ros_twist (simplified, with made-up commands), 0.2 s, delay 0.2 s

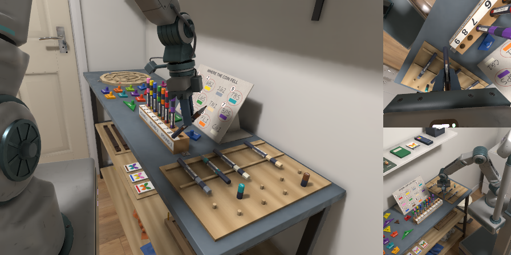R 410 277 130, 17 -12 -98, 60 80 1, 12. Base. Camera 202 -280 391, 33 84 -43, 94 -33 7

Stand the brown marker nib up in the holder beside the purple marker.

twist: {linear: {x: -0.004, y: 0.074, z: 0.046}, angular: {x: -0.22, y: -0.48, z: 0.46}}
gripper: {position: 0.000}
cmd_vel: {linear: {x: 0.000, y: 0.000}, angular: {z: 0.00}}
